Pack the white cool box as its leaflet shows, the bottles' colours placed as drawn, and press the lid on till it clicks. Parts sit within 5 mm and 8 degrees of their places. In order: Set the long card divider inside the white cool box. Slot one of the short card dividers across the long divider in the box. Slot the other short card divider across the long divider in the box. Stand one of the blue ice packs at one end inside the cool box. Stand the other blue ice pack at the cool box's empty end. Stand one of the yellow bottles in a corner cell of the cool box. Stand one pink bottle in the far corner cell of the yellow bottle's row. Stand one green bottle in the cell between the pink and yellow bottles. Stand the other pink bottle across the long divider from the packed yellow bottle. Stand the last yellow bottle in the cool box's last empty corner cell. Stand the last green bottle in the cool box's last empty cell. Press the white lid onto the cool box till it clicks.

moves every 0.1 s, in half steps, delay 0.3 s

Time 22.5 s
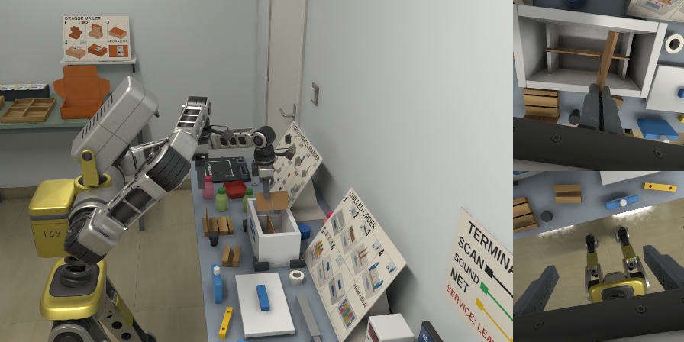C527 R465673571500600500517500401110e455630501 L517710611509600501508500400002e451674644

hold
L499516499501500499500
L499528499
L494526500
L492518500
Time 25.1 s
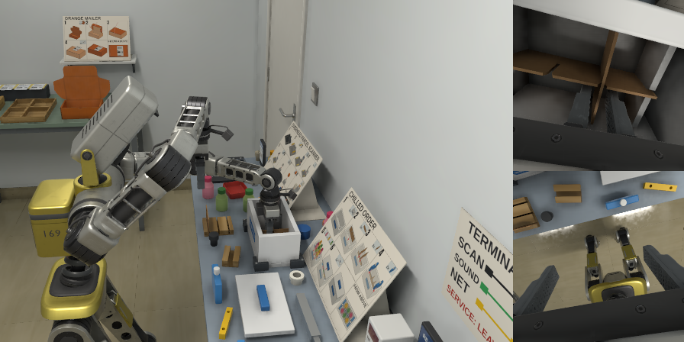C527 R465673571500600500517500401110e455630501 L519746611500600500517500401024e453691640

L500426500
L500404500
L489404509500518500500
L466422520500550500500
L438458540500572500500e459484575
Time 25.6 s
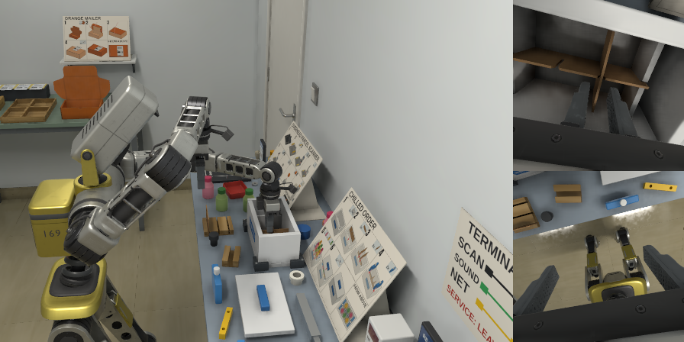C527 R465673571500600500517500401110e455630501 L519738611501600500517500401024e453687640

L411500558499578501500e437504601
L395526568500578503500
L388534569500578503500
L388532567500578503500
L390536568500578503500
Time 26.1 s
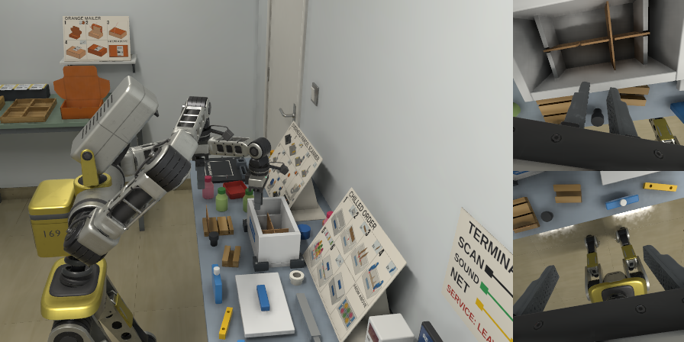C527 R465673571500600500516500401110e455631501 L507722619501600500471500404024e445681655

L390536568500576503500
L394532567499574501500
L408526555500564500500e395496540
L432522540501548501500
L459514524500528503500
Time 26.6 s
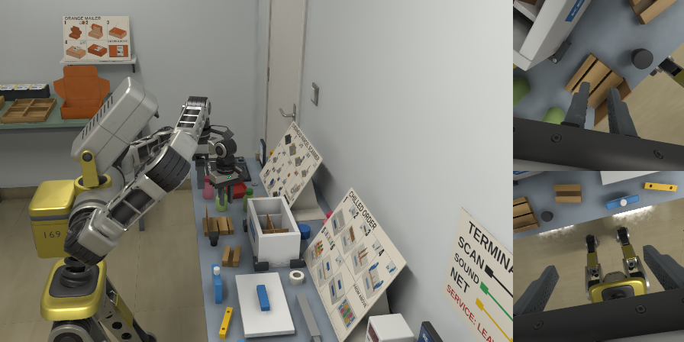C527 R465673571500600500517500401110e455631501 L477731638500600500415500448024e418686678

L483506511500512503500
hold
hold
hold
L500518500
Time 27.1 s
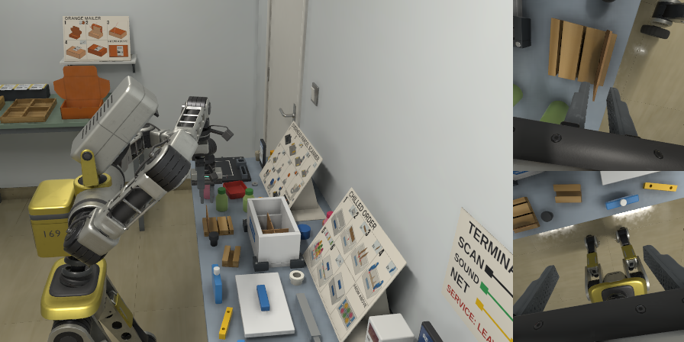C527 R465673571500600500517500401110e455630501 L462735647500600500401500483024e400686684

L500534500500498500500
L500544500
L500546500
L501542501
L500532500
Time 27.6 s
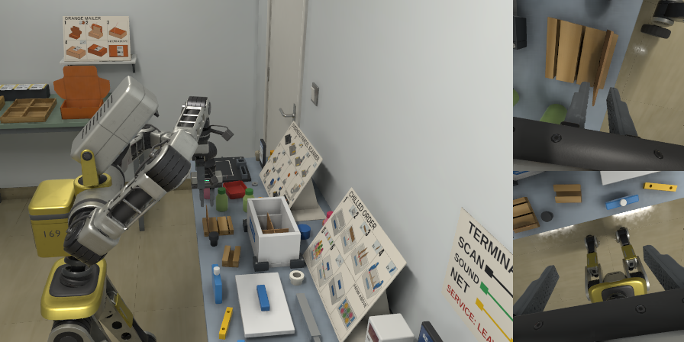C527 R465673571500600500517500401110e455630501 L462740647500600500402500482024e400687684

L500518500
hold
hold
hold
R500500500500500500460 L500500500500500500476
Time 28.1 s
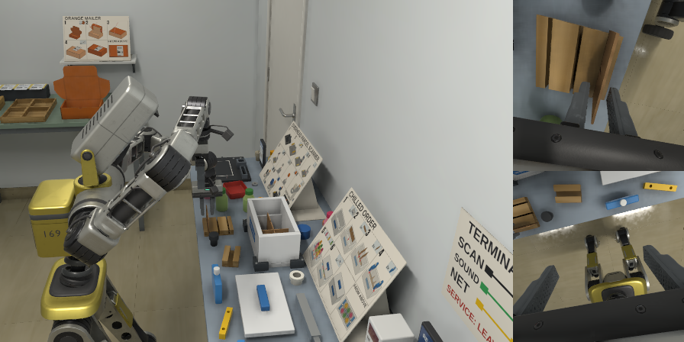C527 R465673571500600500517500401110e455630501 L462748647500600500402500482024e400689684

R500500500500500500460
R500500500500500500460
R500500500500500500470
hold
hold
R503510497 L500484500
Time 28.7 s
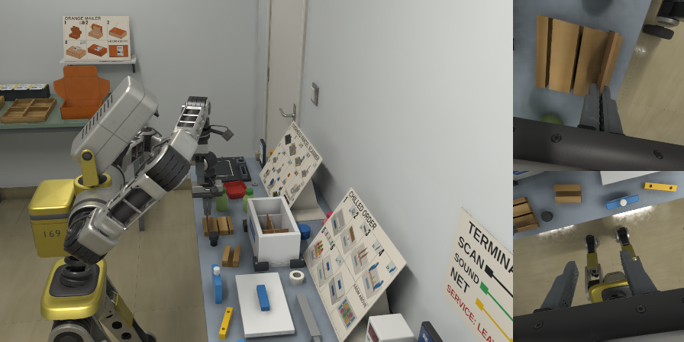C527 R465673571500600500517500401049e455630501 L462748647500600500402500482002e400689684

R507530490 L500456500
R513558479 L501426499499486499500
R521584470 L501402499499462499500
R525600463500498500500e528536460 L511392486497444500500
R527608462e527540459 L530398465496434499500
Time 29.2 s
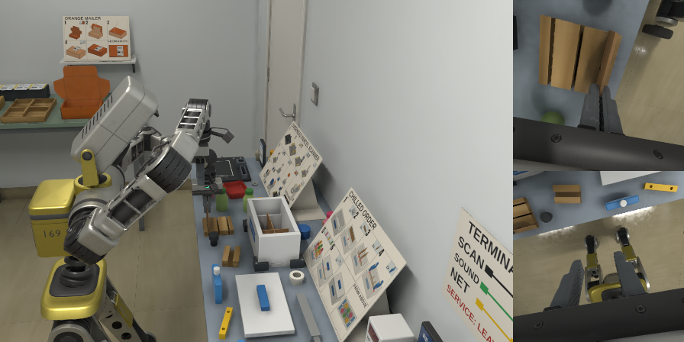C527 R465675570500600500517500401040e456631499 L462744647500600500402500482002e400688684

R527610462500498500500e525544463 L555420445496430499500
R527612462e524546467 L578444433496432499500e596476463
R527608462e523546469 L596462438497436497500e599476455
R525604463500498500500e521546473 L610474455499436496500e593480446
R521588470e516540479 L617480467497436494500
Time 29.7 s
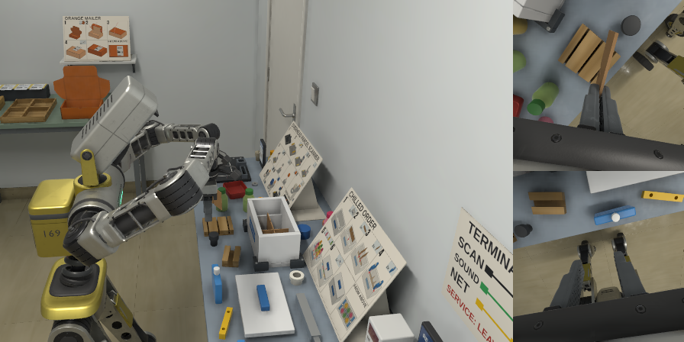C527 R472702561500600500518500402040e464642489 L468718641502600498423500437002e409683681

R516564479 L620482476499436493500
R507536487 L617486479500438494500
R503512494 L613492480501438493500
R501502499 L589508484501444493500
L549528493500458494500
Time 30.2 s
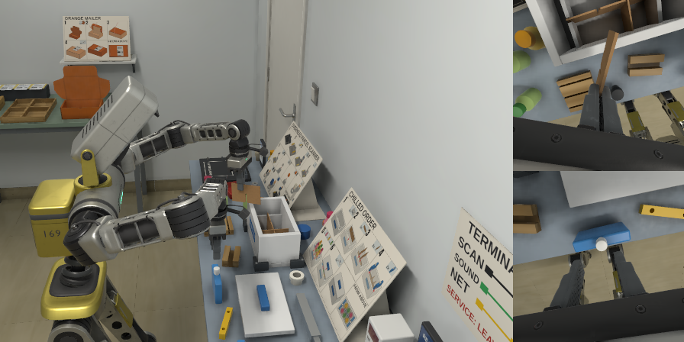C527 R478727552500600500519500402040e468653483 L497710628506600498472500404002e435677665

L520532500501474496500
L507520504
L501506501500498500500
hold
hold
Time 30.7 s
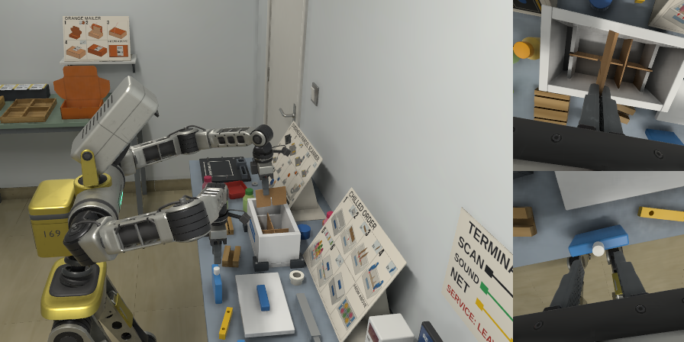C527 R478729551500600500519500402040e469654483 L516713625510599502516501401002e446676652

R500516500 L499514501
R500534500500498500500 L499526501e496508507
R501544501 L496526499499500499500e496506510
R501546501 L493518499499500501500
R500542500501500499500 L497518500499500507500
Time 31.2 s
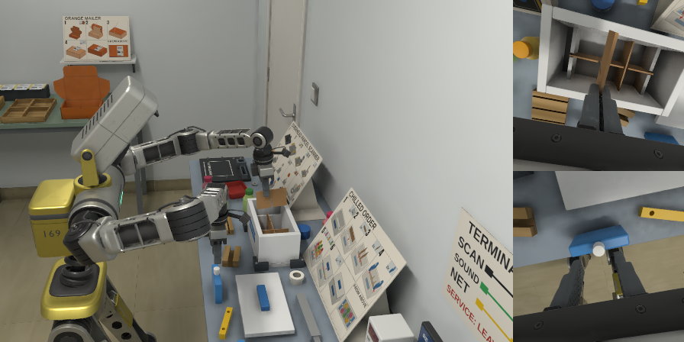C527 R478730551500600500519500402040e469655483 L516715625510599502516500401002e446677652

R501534499 L504522501497500514500
R501518499 L506534500497500514500
L506544500499500510500
L504550501
L503550500
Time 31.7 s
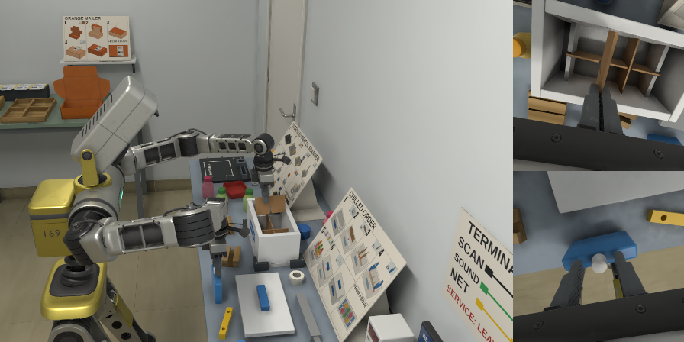C527 R478741551500600500520500402040e471660485 L516721625505600501516500401002e447679651

L500554500500500500500
L499558501
L501556501
L500550500
L500536500
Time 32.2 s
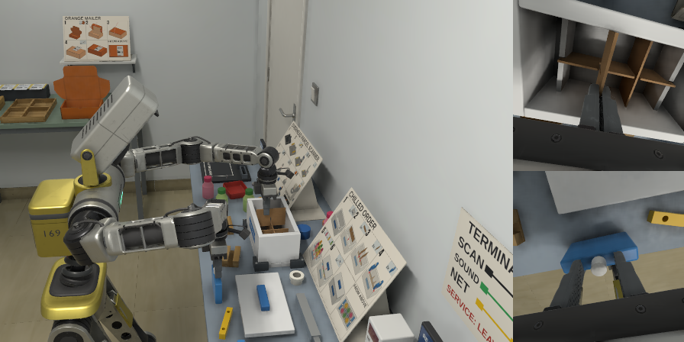C527 R478742551500600500520500402040e472660485 L516734625500600500517500401002e448685649

L500520500
L500508500
hold
hold
R500500500500500500460 L500502500500500500540
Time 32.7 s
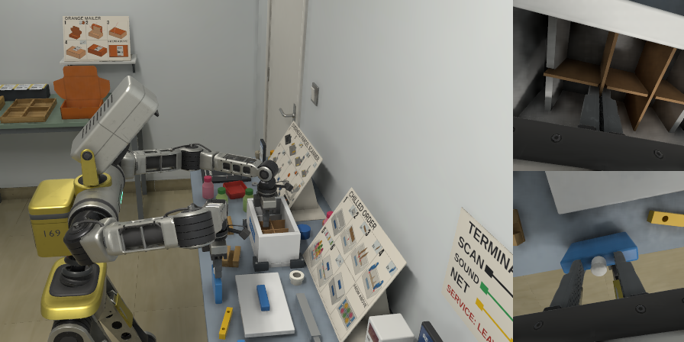C527 R478742551500600500520500402040e472660485 L516746625500600500517500401002e448691649

L500502500500500500540
L500502500500500500530
hold
R500492500 L500484500
R500478500 L500456500e504472501
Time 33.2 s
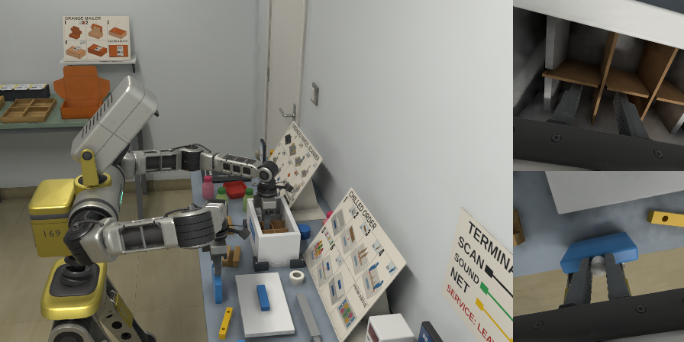C527 R478742551500600500520500402018e472660485 L516746625500600500516500401047e448691649

R500460500 L500424500
R499442501 L500402500
R500434503500522500500e484462496 L484400501
R501440504500560500500e482458501 L458412506
R501446507500586500500e482458507 L425438513
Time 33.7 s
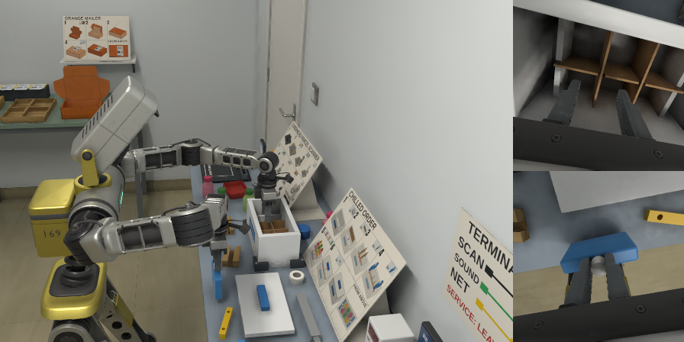C527 R478736551500600500520500402018e471658484 L516735625500600500516500401047e448686649

R500448511500592500500e482460513 L397468519
R501446513500594500500e482458516 L378490520
R503446514500598500500e479458518 L370498520
R503446514500598500500e476458518 L369498519
R503446514500596500500e473458518 L370496520
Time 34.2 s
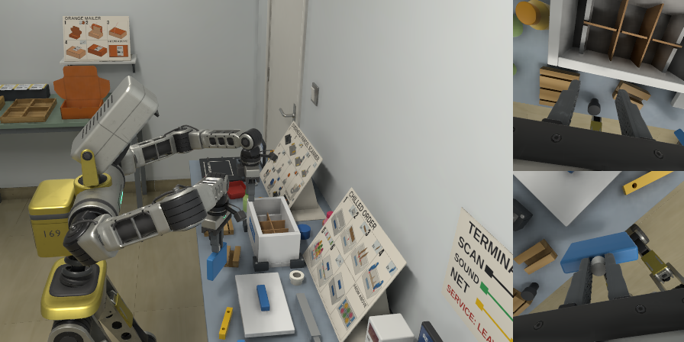C527 R479721553500600500457500410018e466648484 L498718628501600500516500401047e440679661

R501452513500584500500e476462516 L387496517
R500466508500562500500e482472513 L415498511
R501480504500538500500 L448500507
R503490503500516500500 L477502503
R501496501500504500500 L494502500
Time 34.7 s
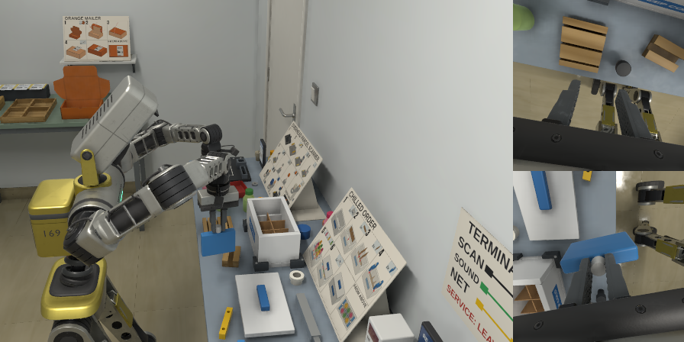C527 R479707557500600500404500472018e460637489 L466716633501600501516500401047e416681679

hold
hold
B500500502
B499500508
B497500517
B495500526
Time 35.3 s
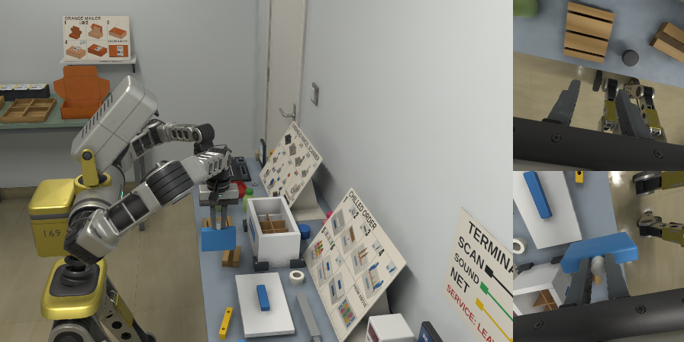C527 R479705557500600500401500484018e458635490 L461716634500600500516500401047e410681681

B493500536
R499500501 L499500501 B492500545
B490499552
B489499559
B488499565
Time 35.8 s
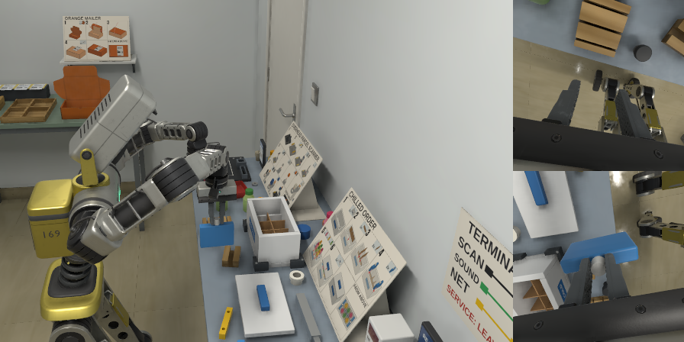C527 R478705563500600500402500478018e461635496 L455716638500600500522500403047e399681682

R499498501 L497500500500498500500 B487499571
L499500501 B487499575
B486499578
B486499580
B485499581
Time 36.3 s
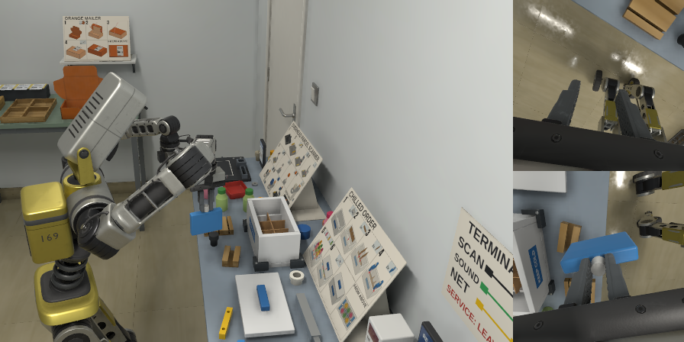C527 R466705585500600500411500455018e466635514 L426717652500600500546500411047e363681681

B485499581
B486499579
B486499577
B487499573
B488499568
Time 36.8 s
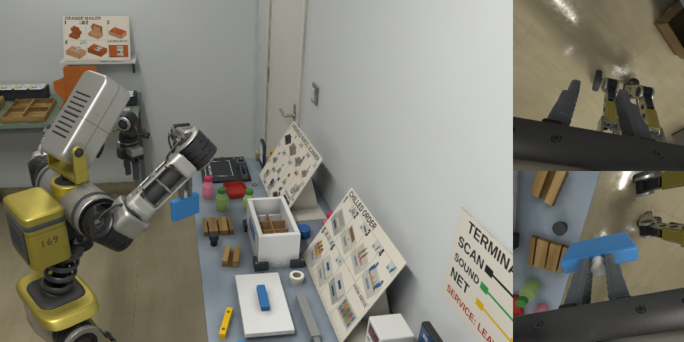C527 R446705606500600500428500430018e467635539 L387716658500600500571500429047e318681668

B489499562
B490500556
B491500549
B493500540
R503500500 L503500500 B494500531
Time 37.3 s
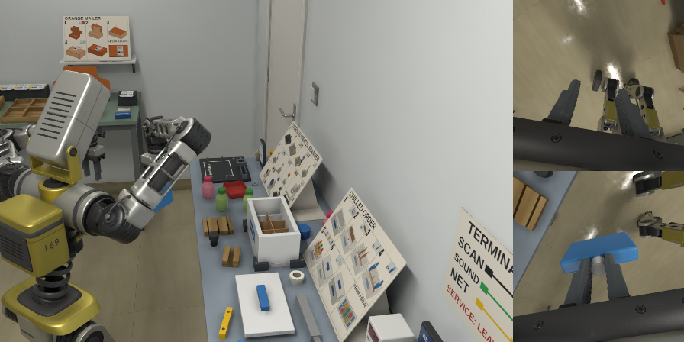C527 R423705619500600500450500414018e461635560 L353716654500600500587500451047e284681645

B496500522
B498500513
R501498499 L501500501500502500500 B501500504
B508500500
B519500500
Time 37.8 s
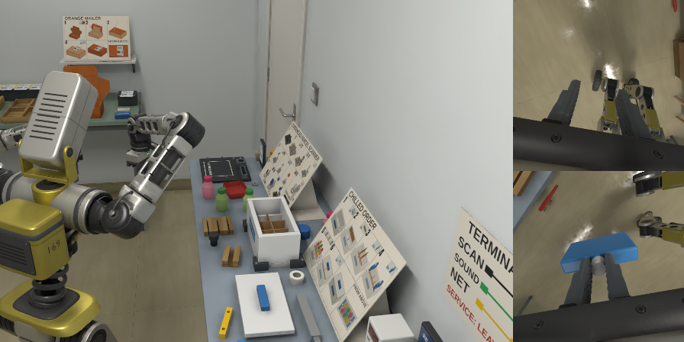C527 R410705624500600500462500407018e456635571 L335716648500600500593500463047e269681629

B531500500
B541500500
B550500500
B557500501
B562500501
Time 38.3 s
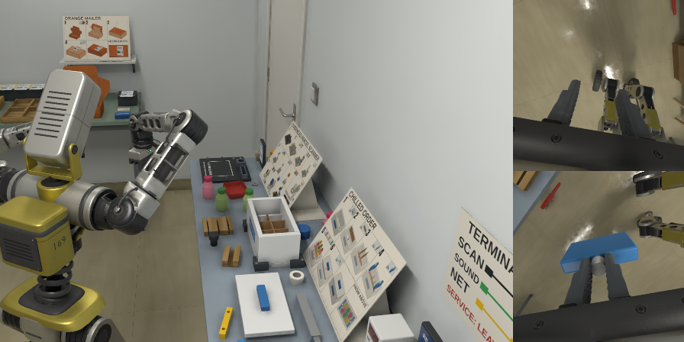C527 R412705630500600500463500407018e459635578 L337716655500600500593500463047e271681636

B564500500
B566500500
B565500500
L500500500 B562500501
B557500500
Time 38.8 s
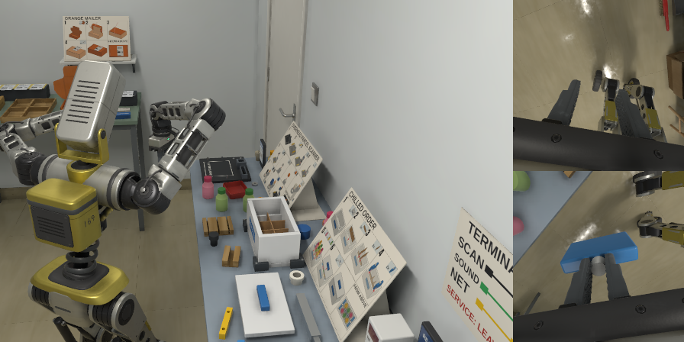C527 R423705660500600500463500407018e470635607 L349716684500600500593500463047e282681664

B550500500
B542500500
B532500500
B522500500
B510500500
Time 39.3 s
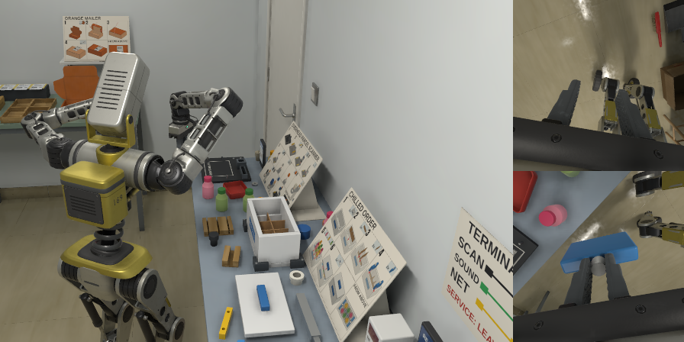C527 R435705690500600500463500407018e482635637 L361717714500600500593500463047e294681695

B503500497
B502500490
B505500481
B508500471
L503500500 B510500461
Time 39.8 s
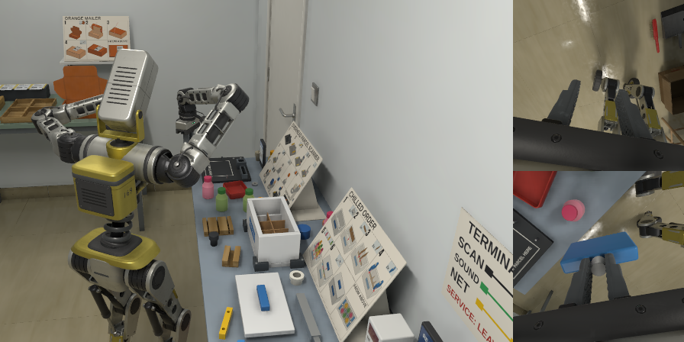C527 R439705700500600500463500407018e486635647 L365716724500600500593500463047e298681704

R501498499 B513499453
B515499446
R503500500 B516499439
R503500500500502500500 L501500501 B517499433
B518499428
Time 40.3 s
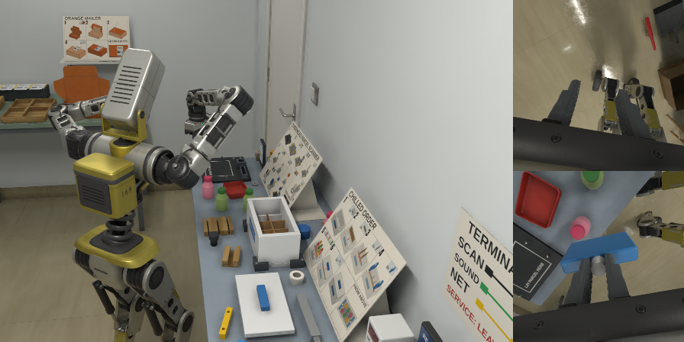C527 R451705697500600500452500412018e491635639 L380716730500600500588500452047e311681719

B520499424
B520499421
B521498419
L501500499 B521498418
L501500499 B521498419
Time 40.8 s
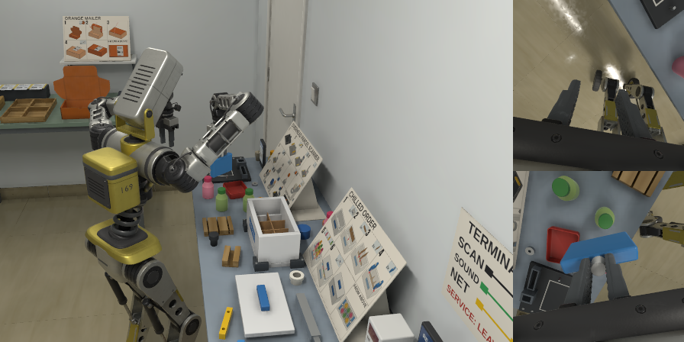C527 R475705687500600500431500428018e499635621 L415716737500600500573500431047e346681744

B520499421
B519499424
B518499427
B517499432
B516499438
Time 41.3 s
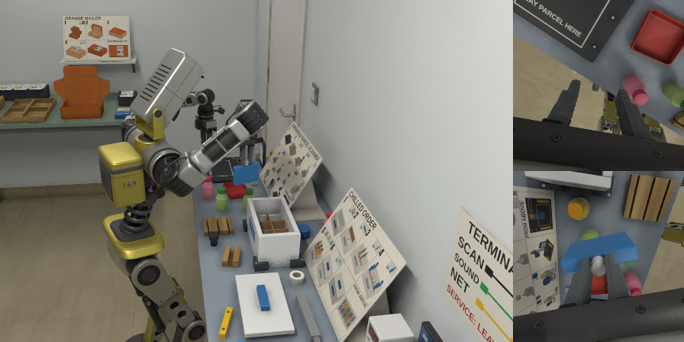C527 R499705668500600500412500452018e502635597 L457716734500600500549500413047e393681761

B515499445
R499498501 B513499453
L499500501 B510500461
B507500470
B505500479
